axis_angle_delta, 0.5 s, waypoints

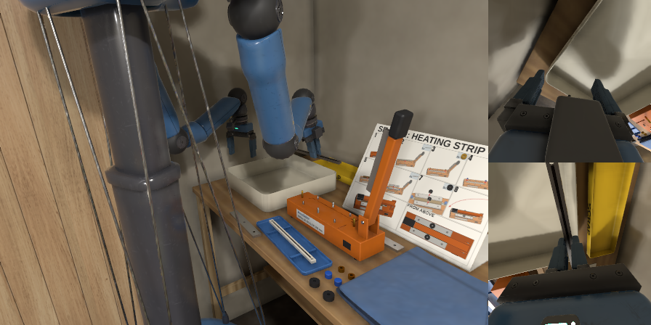R 573 -140 911, 21 -11 -97, 90 -37 24, 13. L 478 134 913, 0 0 -100, 0 -100 0, 94. Base. Camera -605 -635 1347, 77 54 -34, 55 -83 -8

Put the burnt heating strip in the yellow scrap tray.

right position: 11.2 -5.4 -5.1; rotation: -0.09 -0.54 -0.84 7.2; gripper: 0.8
left position: 0.1 0.0 0.0
base: 0.0 0.0 0.0
